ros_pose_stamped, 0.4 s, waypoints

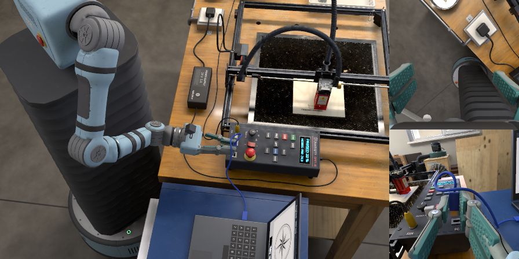R 248 -468 977, 71 -69 -14, -71 -69 -13, 16. L 552 212 1126, 0 0 -100, 0 -100 0, 120. Camera -251 -1058 2184, 31 48 -82, 80 -60 -5
right_pose: {position: {x: 0.2481, y: -0.4677, z: 0.9772}, orientation: {x: 0.678, y: -0.332, z: 0.622, w: 0.207}}
right_gripper: {position: 0.0160}
left_pose: {position: {x: 0.5521, y: 0.2120, z: 1.1265}, orientation: {x: -1.000, y: 0.000, z: 0.000, w: 0.000}}
left_gripper: {position: 0.1200}

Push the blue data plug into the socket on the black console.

right_pose: {position: {x: 0.2489, y: -0.4689, z: 0.9698}, orientation: {x: 0.675, y: -0.327, z: 0.628, w: 0.208}}
right_gripper: {position: 0.0089}
left_pose: {position: {x: 0.5519, y: 0.2117, z: 1.1267}, orientation: {x: -1.000, y: 0.000, z: 0.000, w: 0.000}}
